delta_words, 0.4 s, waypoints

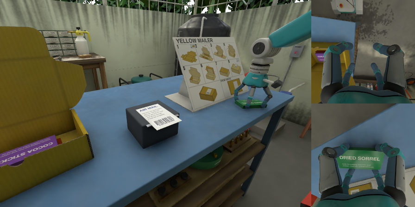R 398 252 533, 2 100 0, -80 2 60, 79, tips 0 -49 123, 45 0 123, 0 43 123, -40 0 123. L -380 92 24, 0 100 -1, -8 -1 -100, 64, tips 0 39 123, 39 0 123, 0 -39 123, -38 0 123. Base. Head -40 26. Camera 269, 0 44 90, 100 0 0

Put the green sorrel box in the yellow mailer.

R left 6 up 86 near 3 tipaway 0 close 15t500506499i486500498m500486498r512500497 L right 0 open 1i500500500m500500500r500500500 B500500500
